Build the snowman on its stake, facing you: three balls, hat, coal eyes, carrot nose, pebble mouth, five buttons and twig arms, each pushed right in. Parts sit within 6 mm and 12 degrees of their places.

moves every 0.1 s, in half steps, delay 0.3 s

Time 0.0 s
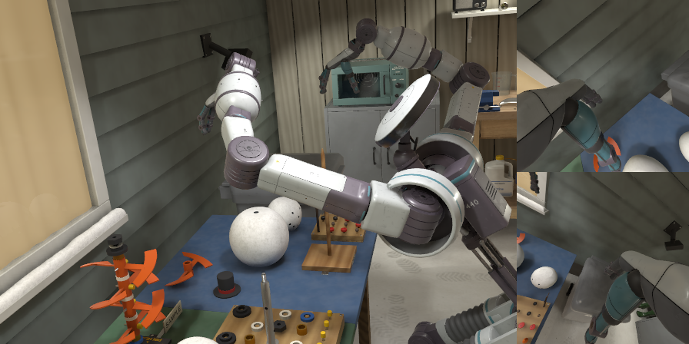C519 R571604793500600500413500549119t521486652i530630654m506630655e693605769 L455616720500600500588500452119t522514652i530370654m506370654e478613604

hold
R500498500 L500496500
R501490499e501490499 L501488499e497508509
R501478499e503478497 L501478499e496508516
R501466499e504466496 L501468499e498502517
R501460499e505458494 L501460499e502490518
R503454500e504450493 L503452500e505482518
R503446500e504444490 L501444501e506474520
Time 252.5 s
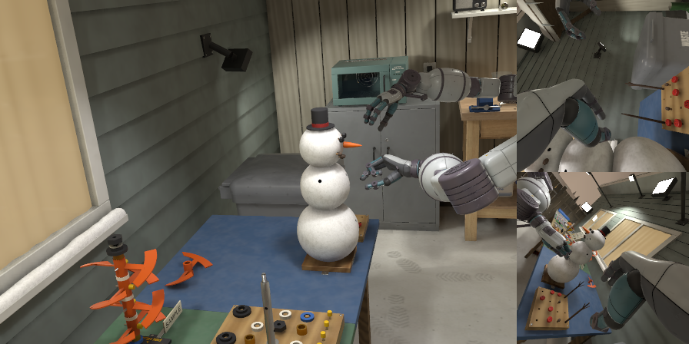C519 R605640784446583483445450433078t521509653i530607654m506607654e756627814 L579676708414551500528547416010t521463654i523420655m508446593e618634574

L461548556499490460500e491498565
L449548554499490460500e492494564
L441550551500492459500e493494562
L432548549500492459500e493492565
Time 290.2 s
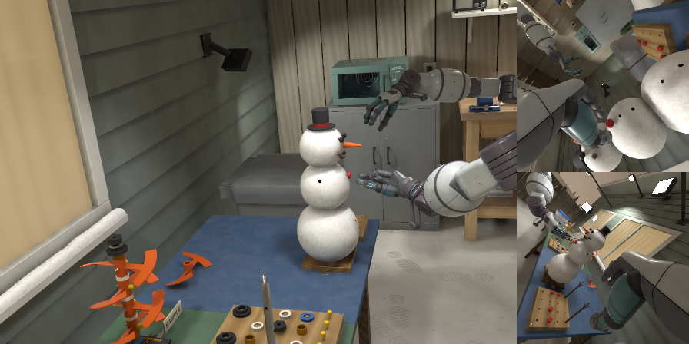C519 R605640783446583483445450433078t521509653i530607654m506607654e756627814 L572659671405488529470504405018t521469653i523415655m509446592e627604535

L525530584500488462500e456504590
L524530583502488463500e460502595
L524530583502486463500e465504596
L522530584500486462500e470504596
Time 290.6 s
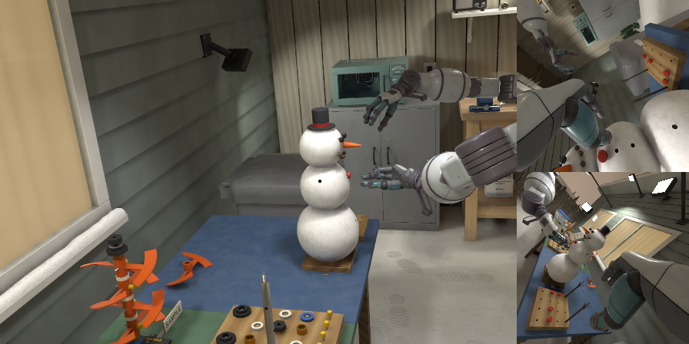C519 R605641784446583483445450433078t521509653i530607654m506607654e756627815 L576667688403512520481510402018t521469653i523415655m509446592e618606552

L522534584500488462500e473506596
L522532584502488463500e479504595
L521532583502488463500e483504594
L516530582500486462500
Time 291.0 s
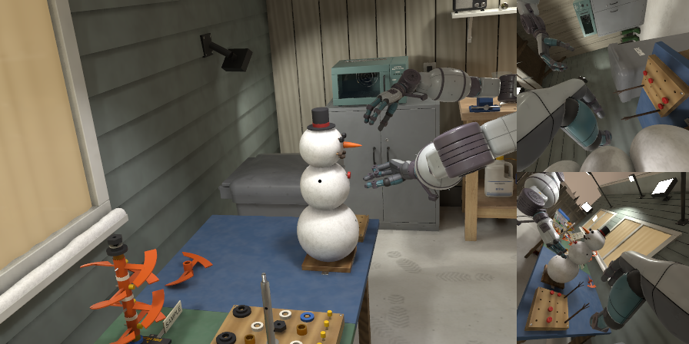C519 R605641784446583483445450433078t521509653i530607654m506607654e756627815 L581674704408537512493514401018t521469653i523415655m509446592e611607572

L511534579500486462500
L501536578502488463500e495508581
L494536577502488463500
L485540571502488463500
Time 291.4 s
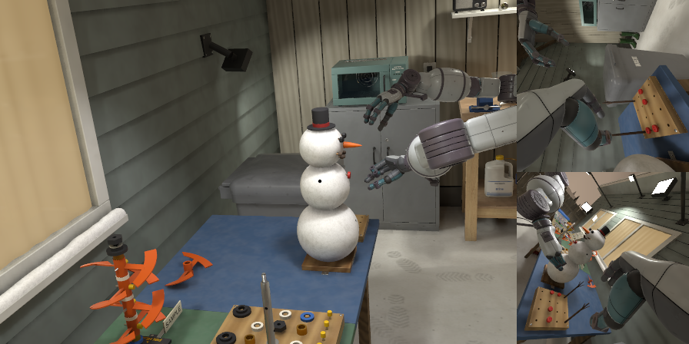C519 R605641784446583483445450433078t521509653i530607654m506607654e756627814 L586682721419559503506515401018t521469653i523415655m509446592e609609591

L479542569502488463500
L469546565502488463500
L461544565502488463500e506504572
L452546562502488463500
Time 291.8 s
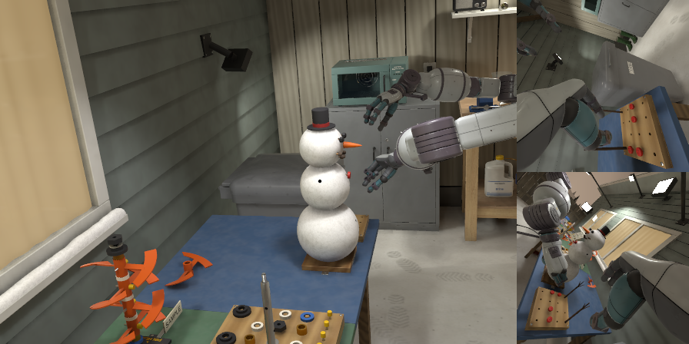C519 R605641784446583483445450433078t521509653i530607654m506607654e756627814 L585691736437578497519512403018t521469653i523415655m509446592e609611606

L448548561502488463500
L445554558502488463500
L448558552503488467500
L464556535502492477500
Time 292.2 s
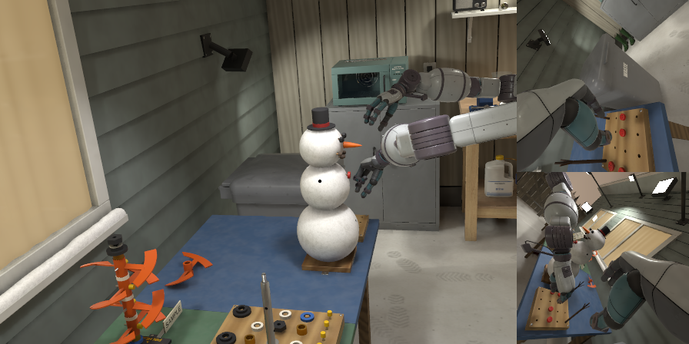C519 R605641784446583483445450433078t521509653i530607654m506607654e756627815 L578701749459591493530506405018t521469653i523415655m509446592e611613622

L483552515501496490500e517528535
L493536502
L496524499501500501500
L500512500
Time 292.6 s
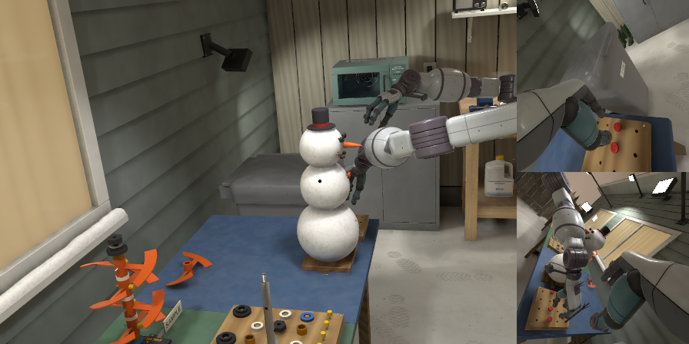C519 R605641784446583483445450433078t521509653i530607654m506607654e756627815 L570712758480597491537499407018t521469653i523415655m509446592e616619634

L500508500500500500500
hold
hold
hold
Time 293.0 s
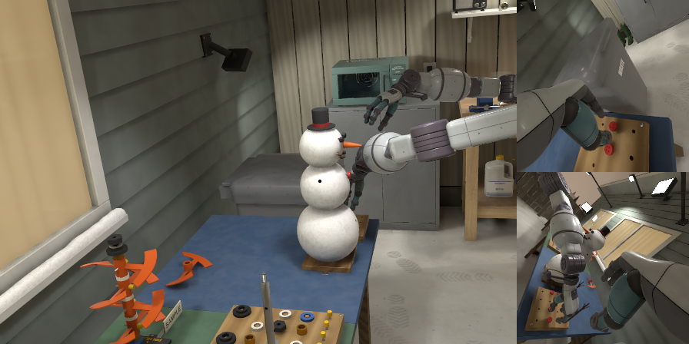C519 R605641783446583483445450433078t521509653i530607654m506607654e756627814 L570716758480598492538500407018t521469653i523415655m509446592e616621635

hold
L501520501
L500538503
L503548503
L499536501
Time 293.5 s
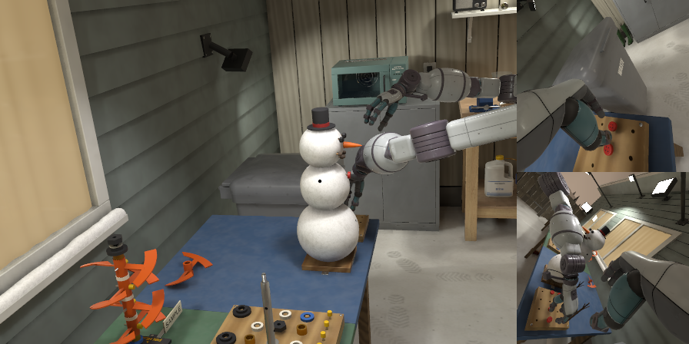C519 R605641784446583483445450433078t521509653i530607654m506607654e756627814 L570717758480598491538500407018t521469653i523415655m509446592e617621636

L500520500
hold
L500500500
Lt500498500i500502500
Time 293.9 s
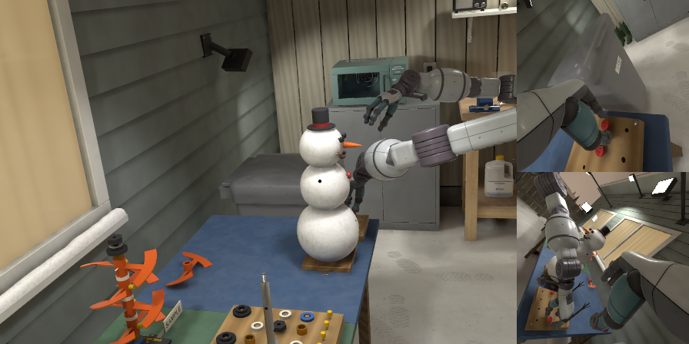C519 R605641784446583483445450433078t521509653i530607654m506607654e756627815 L570725759480598491538499407018t521469653i523415655m509446592e619627638

Lt500495500i500506500
hold
Lt500496500i501506500
Lt500496500i501506500
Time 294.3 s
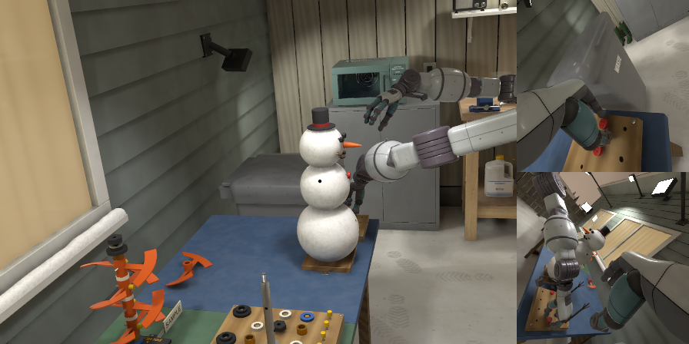C519 R605641784446583483445450433078t521509653i530607654m506607654e756627814 L570725758480598491538500407017t521468653i523416655m509446592e619627638

Li501506500
Lt500496500i501507500
Lt500498499i500504498
Lt501494498i501507497m500500497
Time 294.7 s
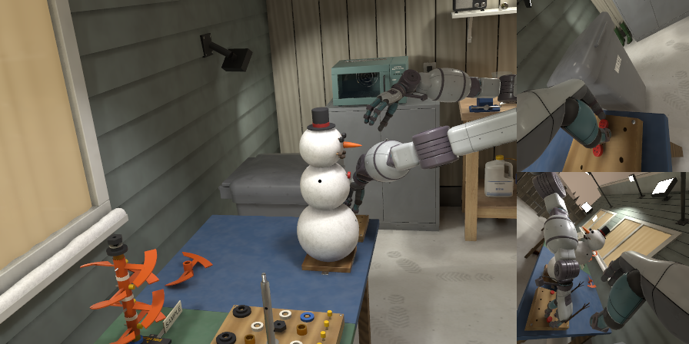C519 R605641784446583483445450433078t521509653i530607654m506607654e756627814 L570725758480598491538500407009t521463653i523422655m509446592e619627638

Lt501491497i502509496m500501496
L500494500t501494498i501506498
L500468500501500501500t500497499i500503499m500500496e488476492
L501436499502500504500m500500496e481458479
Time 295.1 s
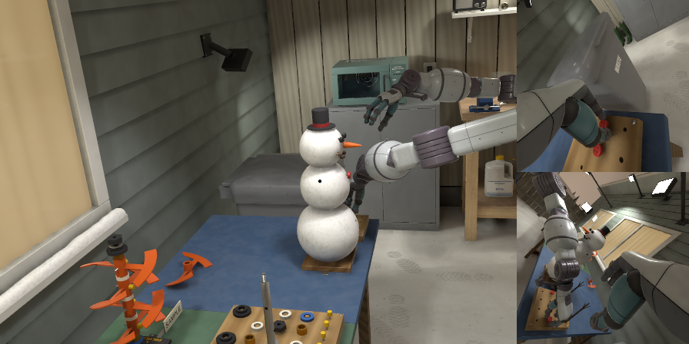C519 R605641784446583483445450433078t521509653i530607654m506607654e756627814 L570726758480598491538500407008t521463653i524424655m509446591e619627638

L510418487505500515500i500504499e473452455
L525420474506500528500t501495499i501505499m500500497
L543432455510500537500t501494499i501506499m500499497
L554438443512500539500t501493499i501507499m500500497
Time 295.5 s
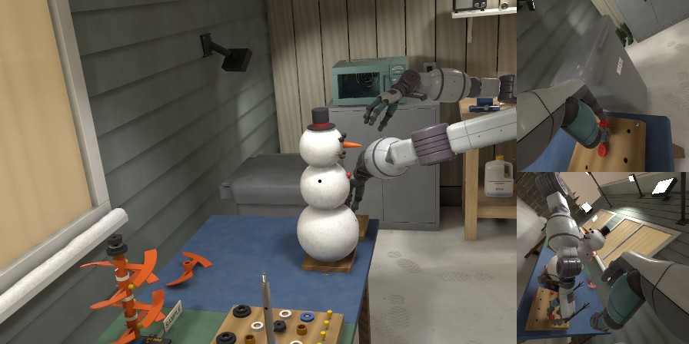C519 R605640784446583483445450433078t521509653i530607654m506607654e756627814 L570717758477597492538502407008t521463653i524423655m509447586e616620633

L558446433514500538500t501492499i501508498m500500497
L556450429512500539500t501492498i501509497m500499497e494524407
L549452425512498539500e499520414
L543456422512498539500t501490498i501510498m500499498e503522418
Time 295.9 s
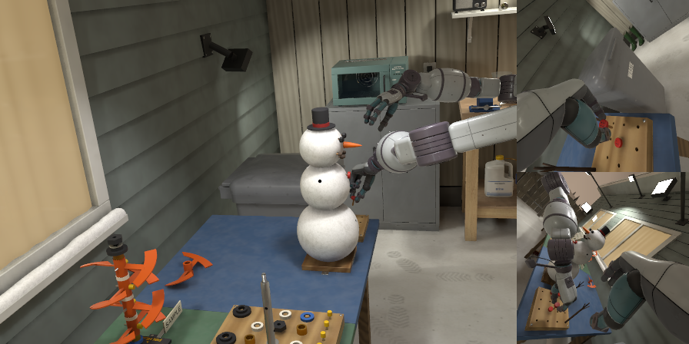C519 R605641784446583483445450433078t521509653i530607654m506607654e756627814 L577703749454589500535518408007t521462653i524424655m509446583e612621614

L534458420511498541500m500499498e508522419
L527464416510498539500e509522421
L517466412510498539500e513520419
L509468409511500541500e516518416
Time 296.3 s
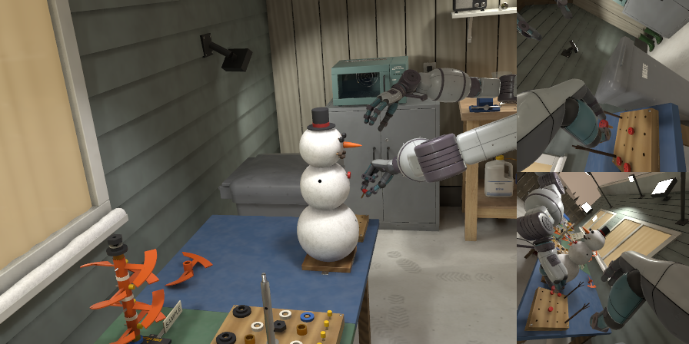C519 R605640784446583483445450433078t521509653i530607654m506607654e756627814 L586692735432573507529535411007t521462653i524424655m509445580e612625597

L502470405511500541500e519514413
L496472403511498541500e520512415
L493474403511498541500e522510416
L490474403511498541500e525508419
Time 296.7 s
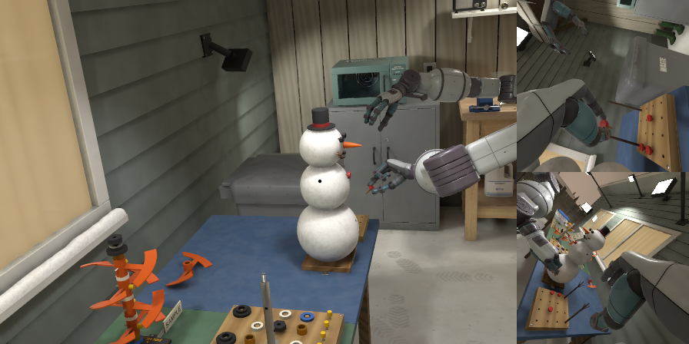C519 R605640784446583483445450433078t521509653i530607654m506607654e756627814 L588684717415552512517548414008t521462653i524424656m509444578e615628579

L489474401511498541500e526504420
L489472401511498541500e528500424
L490474403511498541500e529500428
L487476403511498541500e529498434
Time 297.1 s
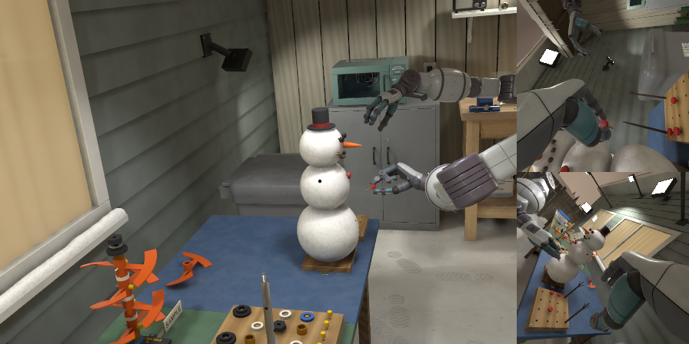C519 R605641784446583483445450433078t521509653i530607654m506607654e756627815 L587677698405527515504558419008t521462653i524424656m509444578e619629563

L479476406512498539500e527494443
L468476417511498538500e520492456
L456486450508498527500e508494480
L451496484e496496502
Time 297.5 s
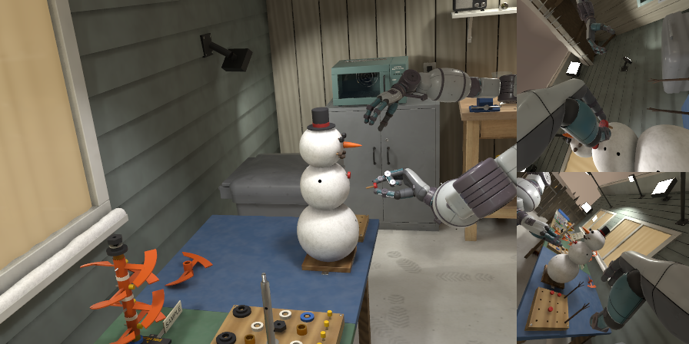C519 R605641784446583483445450433078t521509653i530607654m506607654e756627814 L584669679401499515487564424008t521462653i524424656m509444578e625628549

L462498505502500504500
L475500506t501493498i501507497
L487502502t501496499i501505498m500500502
L494500500m500501503
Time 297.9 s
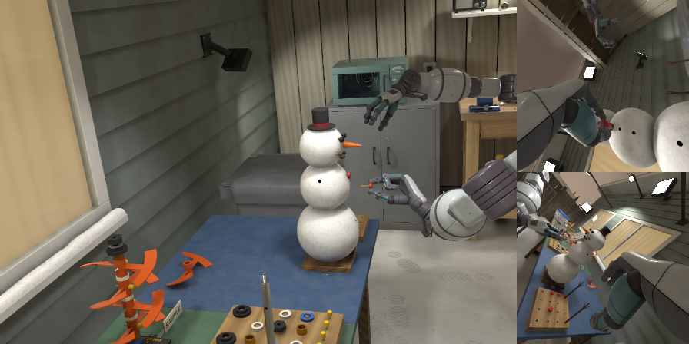C519 R605641783446583483445450433078t521509653i530607654m506607654e756627815 L576666671402484515478565427008t521462653i524424656m509444578e625626547

Lm500501504
hold
hold
L499500501
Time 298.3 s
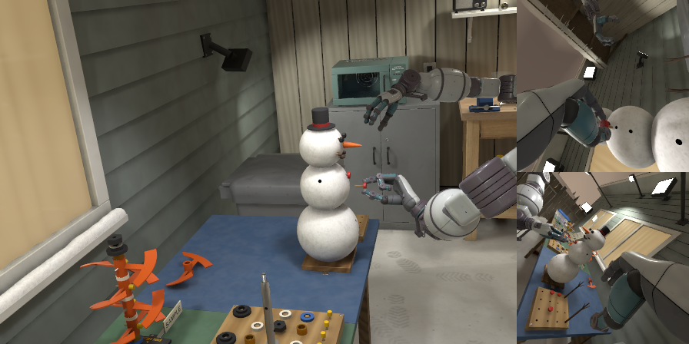C519 R605641784446583483445450433078t521509653i530607654m506607654e756627815 L574666671403483515478565427008t522463653i524424655m509445581e625626548

L496500502
L493500504499500499500
L490498507
L490498507500500497500
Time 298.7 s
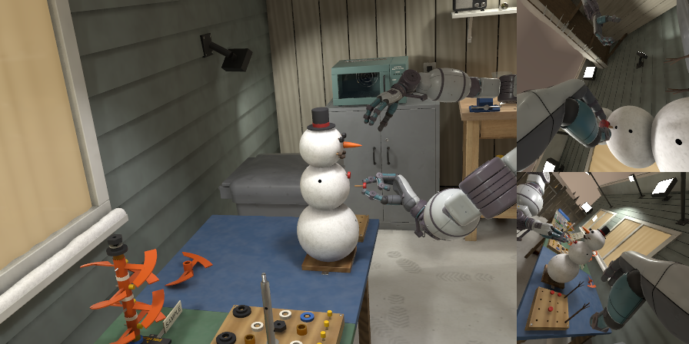C519 R605641784446583483445450433078t521509653i530607654m506607654e756627815 L573666671403483515478565427008t522463653i524424655m509445583e625626548

L489500506500500497500
L489500506
L487500505
L489500503
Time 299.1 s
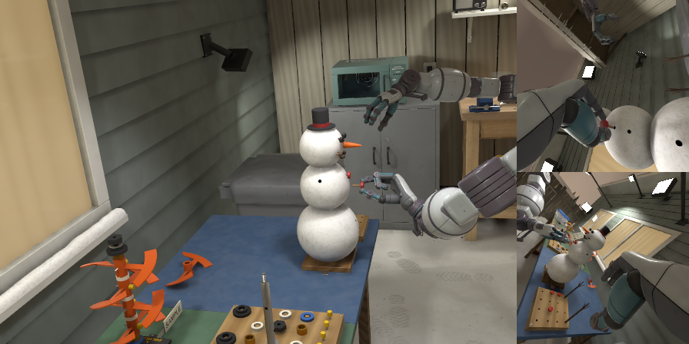C519 R605641784446583483445450433078t521509653i530607654m506607654e756627815 L571666673402485515479565427008t522463653i524424655m509445583e624626549

L489500503
L489500503
L490500505
hold
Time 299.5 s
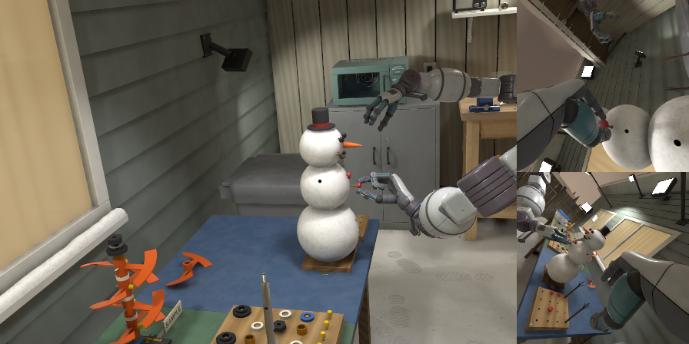C519 R605641784446583483445450433078t521509653i530607654m506607654e756627815 L569666673402485515479565427008t522463653i524424655m509445583e624626549

hold
hold
L493500502e495494506
L486500503
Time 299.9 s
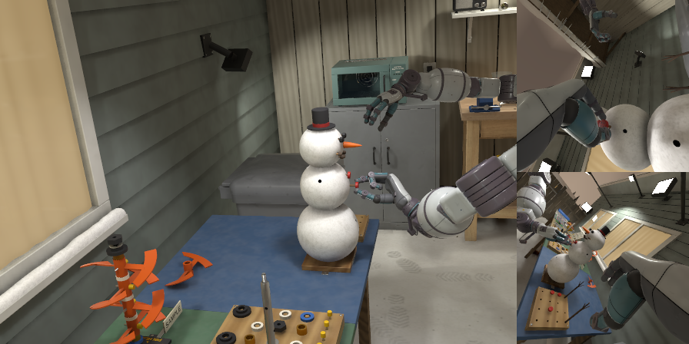C519 R605641784446583483445450433078t521509653i530607654m506607654e756627815 L568666674402485515479565427008t522463653i524424655m509445583e624626550

L480500506
L482500505t500496499i500503499m500500501
L489500503t500499500i500501500
Lt500501500i500499500m500500499
Lm500500499
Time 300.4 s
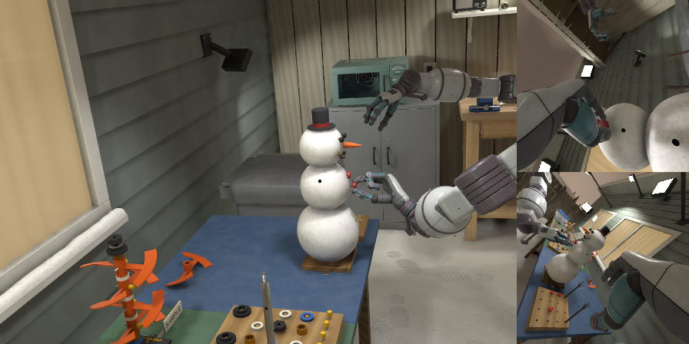C519 R605641784446583483445450433078t521509653i530607654m506607654e756627815 L565666675402485515479565427008t522463653i524424655m509445583e623626552

Lt500501500i500499500
Lt500501500
Lt500503500i499497500
Lt500505500i499493500m500500503
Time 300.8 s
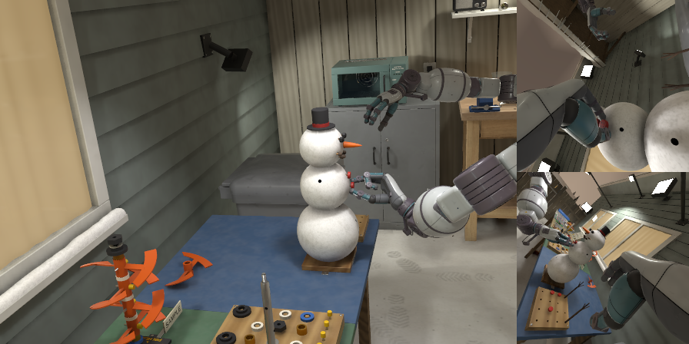C519 R605641784446583483445450433078t521509653i530607654m506607654e756627815 L564666675402485515479565427010t521464653i524422655m509445582e623626552

Li499492499m500499505
Lt500502500i499496500
Li500499500m499499504
Lt500499500i500501500
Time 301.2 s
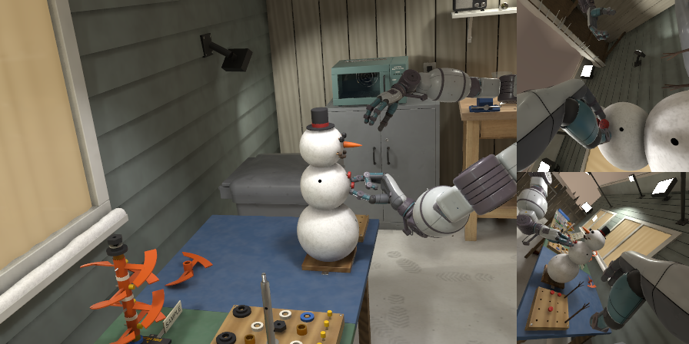C519 R605641784446583483445450433078t521509653i530607654m506607654e756627815 L564666675402485515479565427016t521468653i523418655m509445584e623626552

Lm499500503
L500502500m500500503
hold
L500504500m500500502
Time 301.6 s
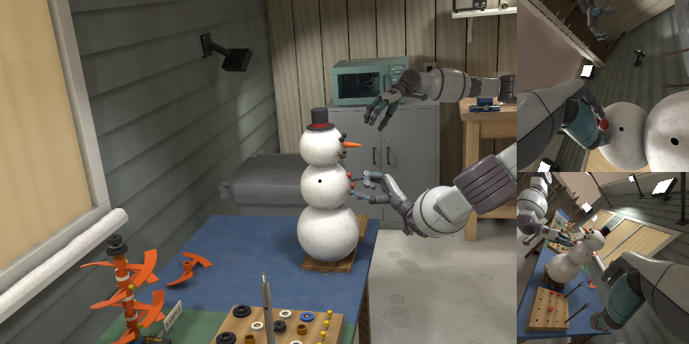C519 R605641784446583483445450433078t521509653i530607654m506607654e756627815 L564666675402485515479565427018t521468653i523416655m508444589e623626552

L503502500m500501502
L520502494
L534500488
L525510477e508498483
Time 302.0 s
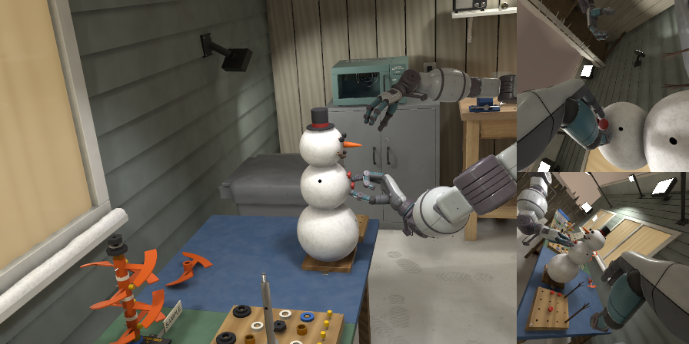C519 R605641784446583483445450433078t521509653i530607654m506607654e756627815 L564666675402485515479565427017t521468653i523416655m508445592e623626552

L506516470
L492520471
L489520476
L487510488
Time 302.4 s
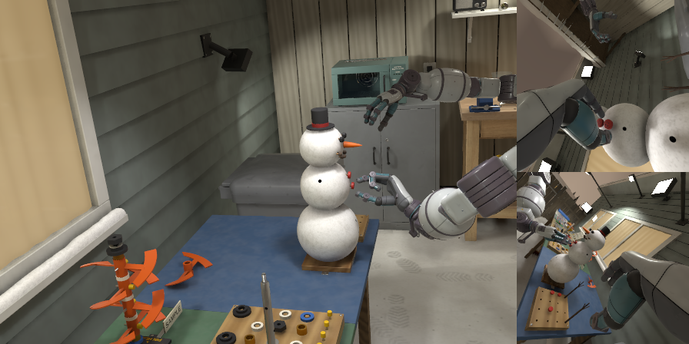C519 R605640784446583483445450433078t521509653i530607654m506607654e756627815 L568668671402485515479565427017t521468653i523416655m508446592e624626549

L483504498
hold
L494500503
hold
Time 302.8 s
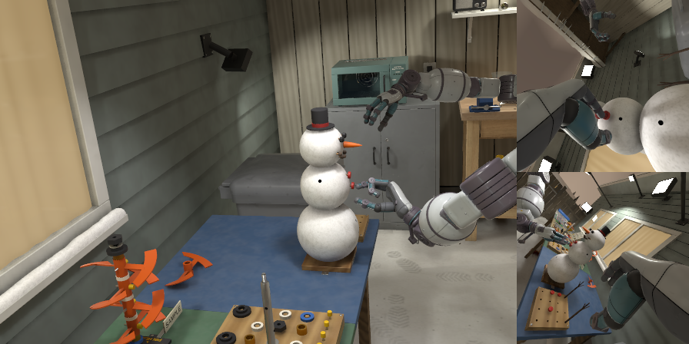C519 R605641784446583483445450433078t521509653i530607654m506607654e756627815 L566670668402485515479565427017t521468653i523416655m508446592e625627547

hold
hold
L530504501498500493500t500501500
L553510506497498486500e505500489
L552518527495498476500e500500503
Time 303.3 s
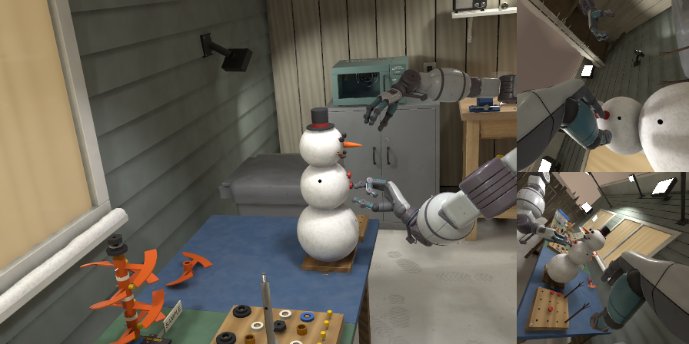C519 R605641784446583483445450433078t521509653i530607654m506607654e756627815 L565670668402485515479565427017t521468653i523416655m508446592e625627548

L528522549492498468500e489500520
L516526565490498461500e485500530
L513532565490496458500e483502536
L513526565492496459500e481498540
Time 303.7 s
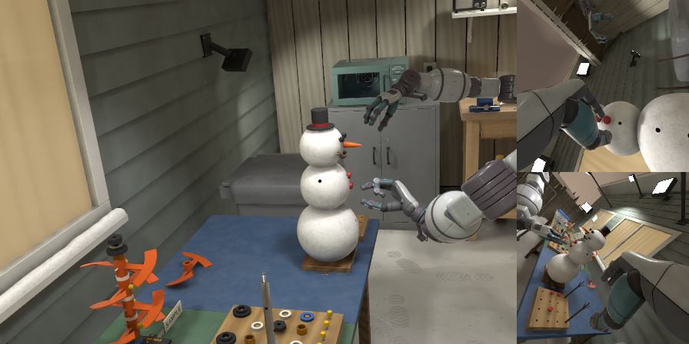C519 R605640783446583483445450433078t521509653i530607654m506607654e756627814 L573673672401497514487565425018t521469653i523416655m508446592e625627548

L513528562492498459500e479494543
L513530562490498458500e479492546
L506530561490498458500e479490549
L500526561492496456500e477486550
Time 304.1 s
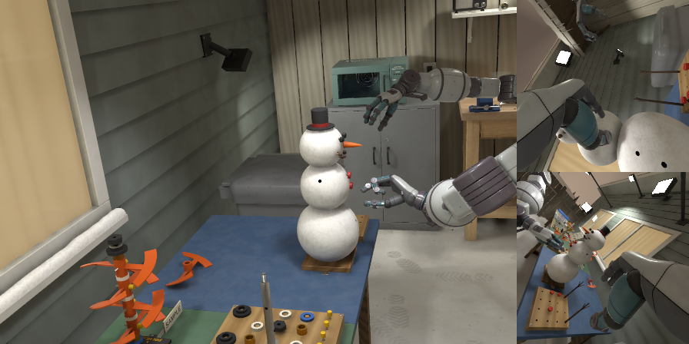C519 R605641784446583483445450433078t521509653i530607654m506607654e756627815 L576680684404525511507560421018t521469653i523416655m508446592e621627556

L496532557492496456500e477484553
L489532555492498459500e477480553
L482530551492498459500e477472553
L479532552490498458500
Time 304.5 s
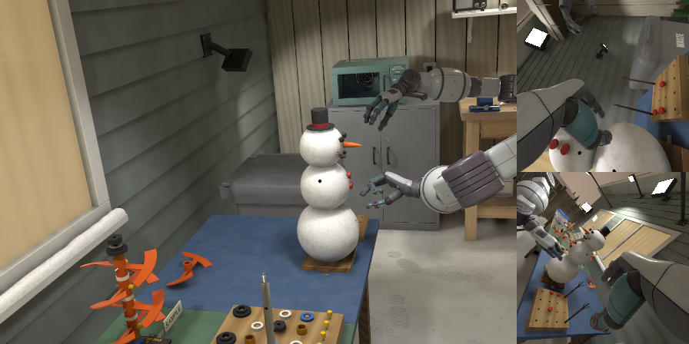C519 R605641784446583483445450433078t521509653i530607654m506607654e756627814 L577688696415553506526550418018t521469653i523416655m508446592e617625567

L473530549490498458500
L466532548492496456500
L460532545493496458500e483464561
L455532545493496458500e484460567
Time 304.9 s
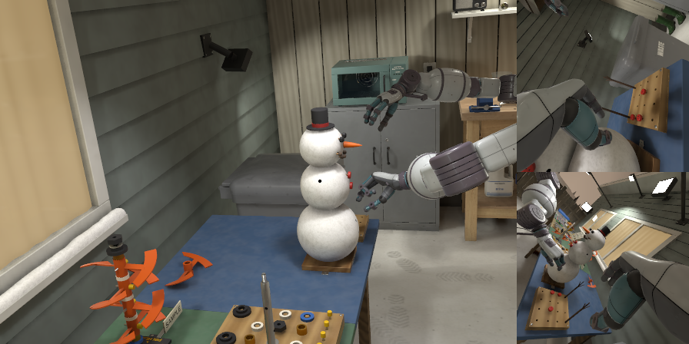C519 R605641783446583483445450433078t521509653i530607654m506607654e756627815 L574695707433574500539536415018t521469653i523416655m508446592e612620578

L447532541492498459500e485458571
L447540538490498458500
L447542535492498459500
L461544527496498472500
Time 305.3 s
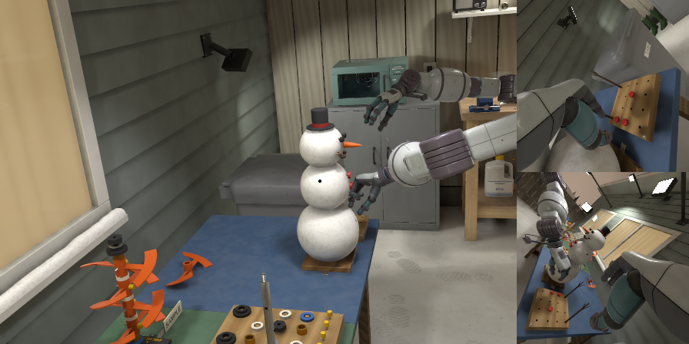C519 R605640784446583483445450433078t521509653i530607654m506607654e756627814 L567703716457590494549518415018t521469653i523416655m508446592e609613592

L479548513498498484500
L496542504
L497524500500498497500
L499510501
